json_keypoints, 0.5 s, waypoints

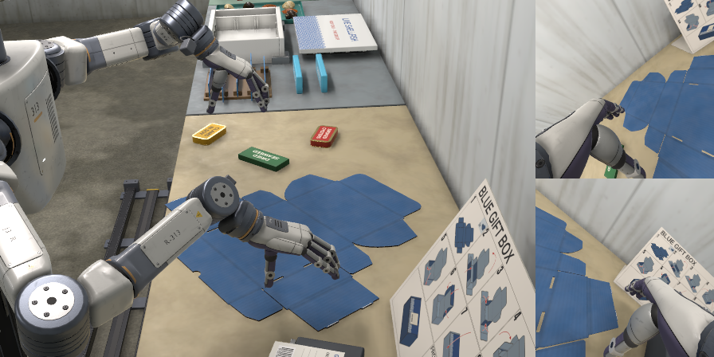R 606 -226 95, 22 0 -98, 98 3 22, 96, tips 15 -12 123, 21 106 124, 4 106 125, -13 107 122, -28 104 102. L 494 191 248, 0 0 -100, -100 0 0, 96, tips 15 12 123, 21 -106 124, 4 -106 125, -13 -107 122, -28 -104 102. Base. Camera 561 -1244 843, 0 88 -48, 100 -2 -4
{"right": {"points": [579.7, -225.8, 212.1, 549.1, -228.1, 82.4, 662.3, -224.3, 107.5], "thumb": [15.0, -12.1, 123.1], "index": [21.1, 105.7, 124.2], "middle": [4.0, 106.4, 125.3], "ring": [-12.5, 106.7, 121.6], "little": [-28.1, 104.4, 102.2]}, "left": {"points": [494.1, 191.3, 367.9, 436.0, 191.2, 247.9, 552.0, 191.2, 247.9], "thumb": [15.1, 12.0, 123.1], "index": [21.1, -105.6, 124.2], "middle": [4.0, -106.2, 125.3], "ring": [-12.5, -106.9, 121.5], "little": [-28.1, -104.4, 102.2]}, "base": [0.0, 0.0, 0.000]}

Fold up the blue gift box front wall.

{"right": {"points": [577.8, -228.3, 197.6, 542.2, -228.4, 69.1, 656.3, -228.5, 89.9], "thumb": [15.0, -8.0, 123.6], "index": [21.1, 102.2, 124.7], "middle": [3.9, 102.3, 125.3], "ring": [-12.6, 102.7, 121.6], "little": [-28.1, 101.4, 103.7]}, "left": {"points": [494.5, 193.0, 361.8, 437.0, 193.0, 241.5, 553.0, 193.1, 242.0], "thumb": [15.1, 10.0, 123.6], "index": [21.1, -103.2, 124.7], "middle": [4.0, -103.7, 125.3], "ring": [-12.5, -104.4, 121.5], "little": [-28.1, -102.9, 103.2]}}
